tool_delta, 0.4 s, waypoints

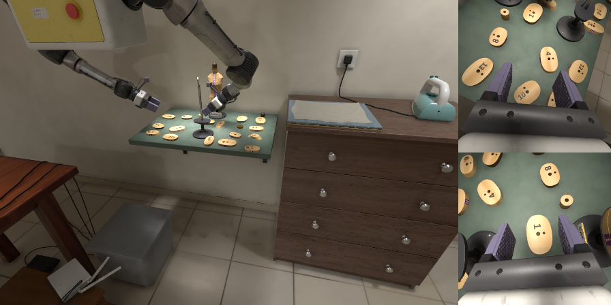R -132 440 1204, -77 61 19, 24 0 97, 70. L -402 396 1165, 83 56 8, 10 0 -99, 67. Base. Camera 1340, -1 51 86, 100 3 0

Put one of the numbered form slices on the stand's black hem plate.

R496502501500503501500 L501500500
